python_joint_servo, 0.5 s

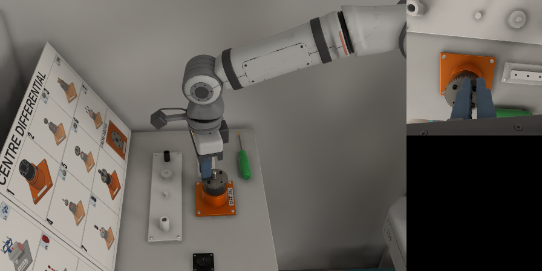R joints 5 23 91 0 66 -17, 601 -46 79, 0 0 -100, 21 -98 0, 6. Torso joints 250. Base. Camera 595 675 794, 1 -76 -65, -100 0 -2
arm.servo_j([0.082, 0.393, 1.587, -0.005, 1.160, -0.293])
arm.gripper.move(0.006)
torso.move(0.250)
base.move(0.000, 0.000, 0.000)

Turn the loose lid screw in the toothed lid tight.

arm.servo_j([0.095, 0.387, 1.596, -0.002, 1.155, 0.638])
arm.gripper.move(0.000)
